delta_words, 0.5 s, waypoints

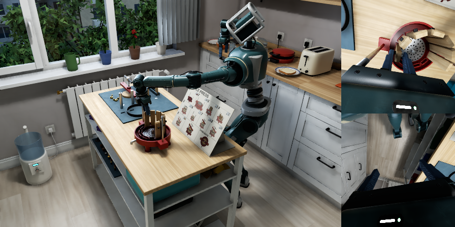R 384 640 2041, 1 100 0, -49 0 -87, 110. L -150 825 1489, 14 99 9, 50 0 -87, 25. Base. Camera 1000, 0 49 87, 100 1 0

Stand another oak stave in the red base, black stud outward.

L up 48 tipaway 0 B500500500
